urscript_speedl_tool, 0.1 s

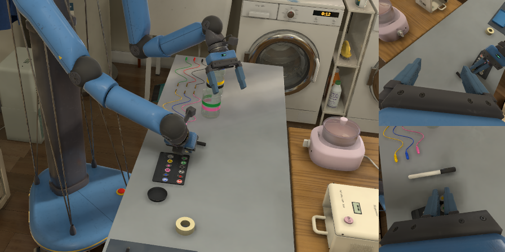R 46 936 1256, 23 77 60, 95 -4 -30, 15. L 179 777 1391, 30 69 -66, -91 0 -41, 94. Camera 967, 3 56 83, 100 -6 0

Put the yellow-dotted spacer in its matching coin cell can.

speedl(in_tool([0.002, -0.034, -0.042, -0.38, 0.21, 0.37]), a=5) # right
rq_move(223) # right
speedl(in_tool([0.000, 0.000, 0.000, 0.00, 0.00, 0.00]), a=5) # left
rq_move(0) # left
